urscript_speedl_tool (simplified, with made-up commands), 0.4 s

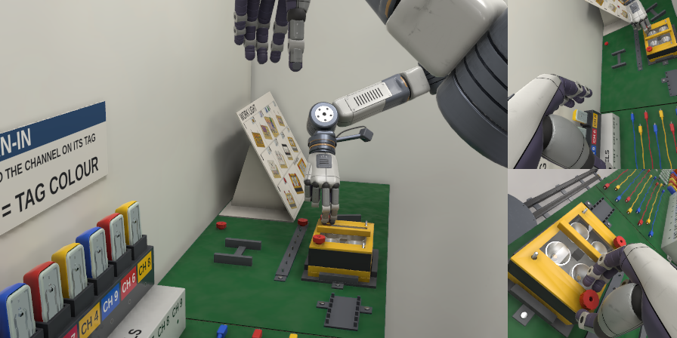R 174 449 1329, 0 100 0, -5 0 -100, 29, tips 14 25 124, 24 68 125, 7 69 125, -10 41 64, -22 40 59. L 36 59 778, 0 100 0, 22 0 -98, 96, tips 15 12 123, 21 -106 124, 4 -106 125, -13 -107 122, -28 -104 102. Base. Camera 538, 0 25 97, 100 -2 0

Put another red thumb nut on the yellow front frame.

right: speedl(in_tool([-0.016, -0.038, -0.078, 0.00, -0.02, -0.04]), a=5)
right: rq_move(162)
right: set_thumb([0.002, -0.008, 0.000])
right: set_index([0.000, 0.008, 0.000])
right: set_middle([0.000, 0.008, 0.000])
right: set_ring([0.000, 0.000, 0.003])
right: set_little([0.000, 0.000, 0.000])
left: speedl(in_tool([0.000, 0.000, 0.000, 0.00, 0.00, 0.00]), a=5)
left: rq_move(0)
left: set_thumb([0.000, 0.000, 0.000])
left: set_index([0.000, 0.000, 0.000])
left: set_middle([0.000, 0.000, 0.000])
left: set_ring([0.000, 0.000, 0.000])
left: set_little([0.000, 0.000, 0.000])
set_base([0.000, 0.000, 0.000])
